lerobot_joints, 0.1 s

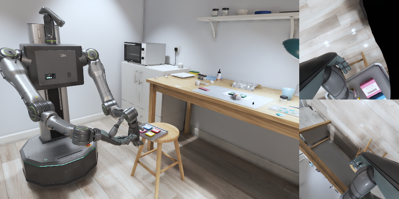R joints 54 -3 38 81 -69 82, 783 143 674, -4 92 38, 21 38 -90, 114, tips 18 -13 147, 25 124 148, 5 125 149, -15 125 145, -33 123 122. L joints 29 7 79 -14 -113 -78, 590 376 459, -19 83 -52, -10 51 85, 65, tips 18 -12 148, 25 -96 149, 5 -93 149, -15 -93 145, -33 -95 130. Torso joints 445. Camera 1541 -385 1135, -71 63 -31, 65 76 4
{"right_j1.pos": 54.4, "right_j2.pos": -2.6, "right_j3.pos": 38.0, "right_j4.pos": 80.7, "right_j5.pos": -69.0, "right_j6.pos": 81.9, "right_grip.pos": 100, "right_thumb_x.pos": 17.8, "right_thumb_y.pos": -12.7, "right_thumb_z.pos": 147.0, "right_index_x.pos": 25.1, "right_index_y.pos": 124.1, "right_index_z.pos": 148.4, "right_middle_x.pos": 4.7, "right_middle_y.pos": 124.7, "right_middle_z.pos": 149.1, "right_ring_x.pos": -14.9, "right_ring_y.pos": 125.1, "right_ring_z.pos": 144.7, "right_little_x.pos": -33.4, "right_little_y.pos": 123.0, "right_little_z.pos": 122.4, "left_j1.pos": 29.3, "left_j2.pos": 6.6, "left_j3.pos": 79.0, "left_j4.pos": -13.6, "left_j5.pos": -113.3, "left_j6.pos": -77.7, "left_grip.pos": 57, "left_thumb_x.pos": 17.7, "left_thumb_y.pos": -11.7, "left_thumb_z.pos": 148.4, "left_index_x.pos": 24.7, "left_index_y.pos": -96.3, "left_index_z.pos": 149.5, "left_middle_x.pos": 5.1, "left_middle_y.pos": -92.7, "left_middle_z.pos": 149.1, "left_ring_x.pos": -14.6, "left_ring_y.pos": -93.0, "left_ring_z.pos": 144.6, "left_little_x.pos": -32.6, "left_little_y.pos": -95.4, "left_little_z.pos": 129.9, "t1.pos": 444.8}

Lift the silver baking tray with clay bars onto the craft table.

{"right_j1.pos": 54.4, "right_j2.pos": -2.6, "right_j3.pos": 37.9, "right_j4.pos": 80.8, "right_j5.pos": -69.0, "right_j6.pos": 81.8, "right_grip.pos": 100, "right_thumb_x.pos": 17.7, "right_thumb_y.pos": -12.6, "right_thumb_z.pos": 147.0, "right_index_x.pos": 25.1, "right_index_y.pos": 124.1, "right_index_z.pos": 148.4, "right_middle_x.pos": 4.7, "right_middle_y.pos": 124.6, "right_middle_z.pos": 149.1, "right_ring_x.pos": -14.9, "right_ring_y.pos": 125.1, "right_ring_z.pos": 144.7, "right_little_x.pos": -33.4, "right_little_y.pos": 122.9, "right_little_z.pos": 122.4, "left_j1.pos": 29.5, "left_j2.pos": 3.4, "left_j3.pos": 73.9, "left_j4.pos": -26.9, "left_j5.pos": -110.6, "left_j6.pos": -80.0, "left_grip.pos": 50, "left_thumb_x.pos": 17.7, "left_thumb_y.pos": -15.7, "left_thumb_z.pos": 148.4, "left_index_x.pos": 24.7, "left_index_y.pos": -91.3, "left_index_z.pos": 149.5, "left_middle_x.pos": 5.1, "left_middle_y.pos": -87.8, "left_middle_z.pos": 149.1, "left_ring_x.pos": -14.6, "left_ring_y.pos": -88.0, "left_ring_z.pos": 144.6, "left_little_x.pos": -32.6, "left_little_y.pos": -90.4, "left_little_z.pos": 129.9, "t1.pos": 444.8}
